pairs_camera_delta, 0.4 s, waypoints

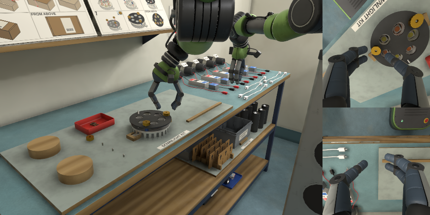R 326 -123 1081, 0 93 37, -59 30 -75, 36, tips 0 -27 146, 12 26 147, -12 26 147. L 17 -10 886, 1 93 37, -100 5 -8, 37, tips 0 27 146, 12 -26 147, -12 -26 147. Base. Camera 425, 0 -93 -38

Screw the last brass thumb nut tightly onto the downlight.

R: position x=+0 y=+0 z=+0 grip=+1 thumb thumb_x=+0 thumb_y=-1 thumb_z=+0 index index_x=+0 index_y=+0 index_z=+0 middle middle_x=+0 middle_y=+0 middle_z=+0 | L: position x=-14 y=+1 z=-3 rotation rx=-0.1 ry=-18.5 rz=-7.6 thumb thumb_x=+0 thumb_y=+0 thumb_z=+0 index index_x=+0 index_y=+0 index_z=+0 middle middle_x=+0 middle_y=+0 middle_z=+0 | base forward=+0 left=+0 turn_left=+0.0
